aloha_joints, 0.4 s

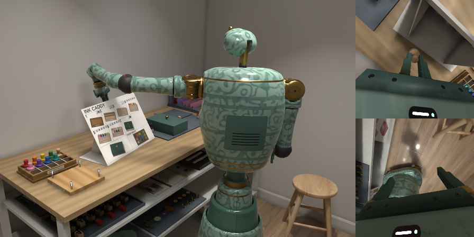R joints 1 -1 -4 101 38 -117 43, 350 -215 691, 0 0 -100, 0 -100 0, 110. L joints 104 92 -91 51 149 -135 97, 273 707 1038, -2 -29 -96, -100 7 0, 17. Torso joints 336. Base. Camera -1465 266 1573, 95 2 -32, 3 -100 2
[1.818, 1.606, -1.587, 0.882, 2.599, -2.363, 1.698, 0.15, 0.024, -0.016, -0.068, 1.759, 0.664, -2.048, 0.753, 1.00, 0.336, 0.000, 0.000, 0.000]

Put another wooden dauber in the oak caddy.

[1.817, 1.606, -1.589, 0.873, 2.598, -2.363, 1.687, 0.00, 0.020, -0.019, -0.070, 1.767, 0.661, -2.052, 0.755, 1.00, 0.336, -0.012, 0.009, 0.011]
